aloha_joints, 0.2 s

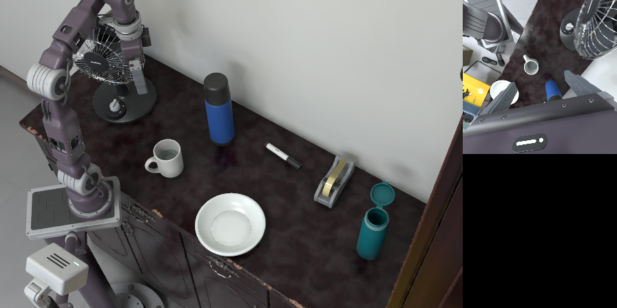R joints -50 1 3 78 0 101 53, 310 185 377, 0 0 -100, 0 100 0, 110. Camera 454 -939 1556, 3 57 -82, 99 -15 -6
[-0.870, 0.021, 0.050, 1.361, -0.002, 1.759, 0.919, 1.00]

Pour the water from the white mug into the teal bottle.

[-0.870, 0.021, 0.050, 1.361, -0.002, 1.759, 0.919, 1.00]
